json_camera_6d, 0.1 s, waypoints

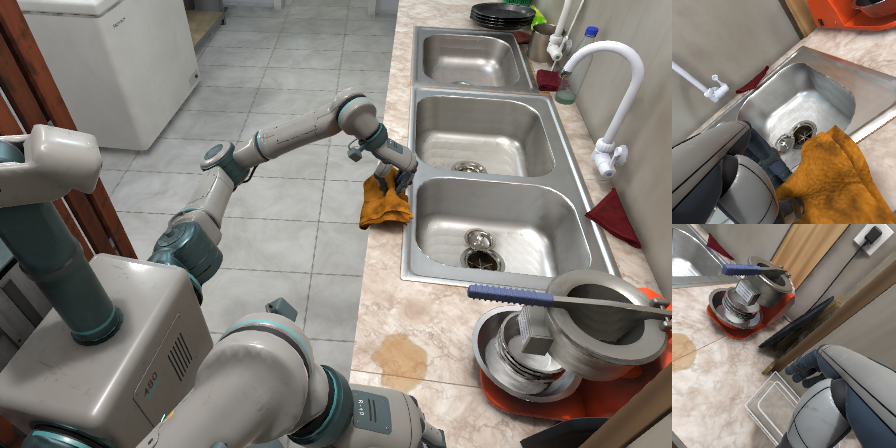R 44 239 488, -1 71 70, 100 -1 3, 93, tips 15 -10 122, 21 103 119, 4 105 123, -13 105 119, -28 102 98. L 139 -73 1024, 0 72 70, -100 -6 7, 8, tips 15 -25 121, 21 -47 119, 5 -48 123, -13 -48 120, -27 -50 106. Camera 725, 0 -71 -71
{"right": {"position": [0.044, 0.239, 0.488], "rotation": [-0.028, -0.702, 0.712, 1.000, -0.013, 0.027], "gripper": 0.093, "thumb": [0.015, -0.010, 0.122], "index": [0.021, 0.103, 0.119], "middle": [0.004, 0.105, 0.123], "ring": [-0.013, 0.105, 0.119], "little": [-0.028, 0.102, 0.098]}, "left": {"position": [0.139, -0.073, 1.024], "rotation": [-0.089, 0.694, -0.714, -0.996, -0.060, 0.066], "gripper": 0.008, "thumb": [0.015, -0.025, 0.121], "index": [0.021, -0.047, 0.119], "middle": [0.005, -0.048, 0.123], "ring": [-0.013, -0.048, 0.120], "little": [-0.027, -0.050, 0.106]}}

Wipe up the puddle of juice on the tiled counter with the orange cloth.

{"right": {"position": [0.044, 0.239, 0.488], "rotation": [-0.028, -0.702, 0.712, 1.000, -0.013, 0.026], "gripper": 0.093, "thumb": [0.015, -0.010, 0.122], "index": [0.021, 0.103, 0.119], "middle": [0.004, 0.105, 0.123], "ring": [-0.013, 0.105, 0.119], "little": [-0.028, 0.101, 0.098]}, "left": {"position": [0.142, -0.066, 0.969], "rotation": [-0.248, 0.675, -0.695, -0.969, -0.172, 0.179], "gripper": 0.000, "thumb": [0.019, -0.059, 0.107], "index": [0.019, -0.031, 0.111], "middle": [0.005, -0.037, 0.117], "ring": [-0.013, -0.048, 0.120], "little": [-0.027, -0.050, 0.106]}}
